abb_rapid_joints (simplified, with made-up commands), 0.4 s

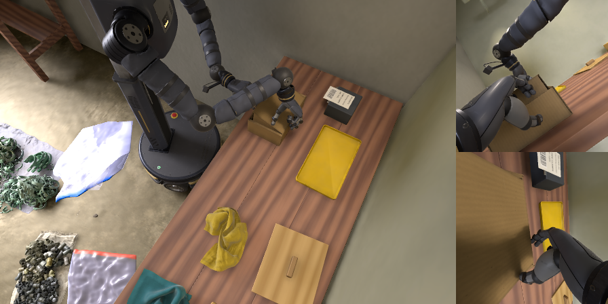R joints 46 19 -47 78 22 -93 13, 592 -191 901, -28 -42 -86, 90 19 -38, 70, tips 14 4 125, 23 89 125, 6 89 125, -10 41 66, -22 39 59. L joints 15 18 -71 92 -88 -33 110, 451 -110 880, 66 -48 -58, -47 34 -81, 48, tips 15 -16 124, 24 -78 125, 6 -79 125, -10 -40 66, -21 -39 59. Torso joints 785. Base. Camera 504 -862 1915, -10 45 -89, 99 16 -3
T_ROB_R: MoveAbsJ [45.8,19.3,-47.1,78.0,21.9,-92.8,13.5], v10, fine, tool0;
T_ROB_R: g_MoveTo 70.0;
T_ROB_R: Set_thumb [14.1,4.4,124.6];
T_ROB_R: Set_index [23.2,89.4,125.0];
T_ROB_R: Set_middle [6.1,89.3,125.1];
T_ROB_R: Set_ring [-9.9,40.7,65.8];
T_ROB_R: Set_little [-21.6,38.9,59.5];
T_ROB_L: MoveAbsJ [14.9,17.9,-70.8,91.9,-87.8,-32.7,110.2], v10, fine, tool0;
T_ROB_L: g_MoveTo 47.5;
T_ROB_L: Set_thumb [15.2,-15.9,124.5];
T_ROB_L: Set_index [23.8,-78.0,125.1];
T_ROB_L: Set_middle [6.4,-78.9,125.2];
T_ROB_L: Set_ring [-9.6,-40.0,65.8];
T_ROB_L: Set_little [-20.9,-38.9,59.2];
Set_torso [785.4];
Set_base [0.0,0.0,0.0];

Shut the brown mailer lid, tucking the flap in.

T_ROB_R: MoveAbsJ [45.3,19.4,-47.1,78.1,21.6,-92.2,14.0], v10, fine, tool0;
T_ROB_R: g_MoveTo 69.7;
T_ROB_R: Set_thumb [24.0,4.9,124.3];
T_ROB_R: Set_index [23.1,89.4,125.1];
T_ROB_R: Set_middle [6.1,88.8,125.1];
T_ROB_R: Set_ring [-9.9,40.7,65.6];
T_ROB_R: Set_little [-21.0,38.8,59.5];
T_ROB_L: MoveAbsJ [15.7,21.8,-66.3,105.3,-60.1,-32.0,83.7], v150, fine, tool0;
T_ROB_L: g_MoveTo 47.7;
T_ROB_L: Set_thumb [15.2,-15.4,124.6];
T_ROB_L: Set_index [23.7,-77.9,125.1];
T_ROB_L: Set_middle [6.4,-78.2,125.9];
T_ROB_L: Set_ring [-9.6,-40.0,65.9];
T_ROB_L: Set_little [-20.7,-38.9,59.3];
